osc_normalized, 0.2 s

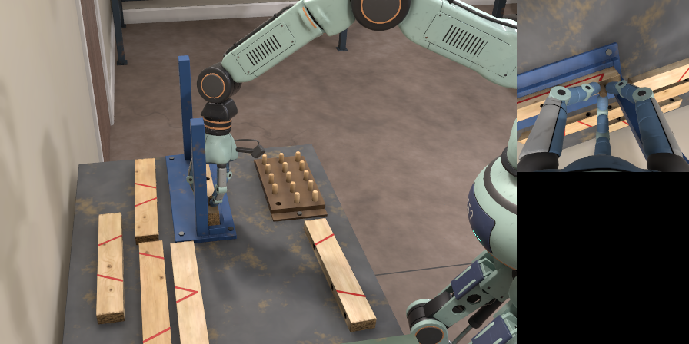R 620 -31 76, 8 21 -97, 57 79 22, 11, tips 0 -13 145, 12 7 145, -12 7 146. Base. Camera 548 1065 876, -2 -83 -56, -100 2 1

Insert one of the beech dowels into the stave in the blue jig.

[0.000, 0.000, 0.000, 0.000, 0.000, 0.000, 0.64, 0.000, -0.046, 0.004, 0.031, 0.012, 0.000, -0.039, 0.024, 0.002, 0.000, 0.000, 0.000]
